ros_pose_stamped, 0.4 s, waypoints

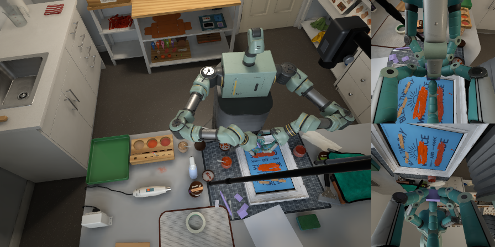R 443 14 247, -15 63 -76, -94 16 32, 23, tips 0 -19 147, 17 10 147, -17 10 147. L 440 29 229, 17 -74 -65, -77 -51 39, 28, tips 0 24 132, 19 -12 133, -16 -10 132. Base. Camera 950 -287 1280, -53 -5 -84, 0 100 -7
right_pose: {position: {x: 0.4434, y: 0.0137, z: 0.2466}, orientation: {x: -0.565, y: 0.749, z: 0.316, w: 0.141}}
right_gripper: {position: 0.0232}
right_thumb: {thumb_x: 0.0000, thumb_y: -0.0194, thumb_z: 0.1467}
right_index: {index_x: 0.0172, index_y: 0.0099, index_z: 0.1470}
right_middle: {middle_x: -0.0169, middle_y: 0.0098, middle_z: 0.1467}
left_pose: {position: {x: 0.4404, y: 0.0288, z: 0.2289}, orientation: {x: 0.832, y: -0.362, z: 0.248, w: 0.339}}
left_gripper: {position: 0.0281}
left_thumb: {thumb_x: 0.0000, thumb_y: 0.0244, thumb_z: 0.1325}
left_index: {index_x: 0.0190, index_y: -0.0121, index_z: 0.1326}
left_middle: {middle_x: -0.0165, middle_y: -0.0100, middle_z: 0.1323}
base: {forward: 0.0000, left: 0.0000, turn_left: 0.000}

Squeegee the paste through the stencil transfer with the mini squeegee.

right_pose: {position: {x: 0.4434, y: 0.0136, z: 0.2468}, orientation: {x: -0.565, y: 0.749, z: 0.317, w: 0.141}}
right_gripper: {position: 0.0076}
right_thumb: {thumb_x: 0.0000, thumb_y: -0.0115, thumb_z: 0.1467}
right_index: {index_x: 0.0094, index_y: 0.0053, index_z: 0.1470}
right_middle: {middle_x: -0.0098, middle_y: 0.0056, middle_z: 0.1468}
left_gripper: {position: 0.0134}
left_thumb: {thumb_x: 0.0000, thumb_y: 0.0213, thumb_z: 0.1307}
left_index: {index_x: 0.0150, index_y: -0.0081, index_z: 0.1297}
left_middle: {middle_x: -0.0144, middle_y: -0.0090, middle_z: 0.1312}
base: {forward: 0.0000, left: -0.0001, turn_left: 0.000}
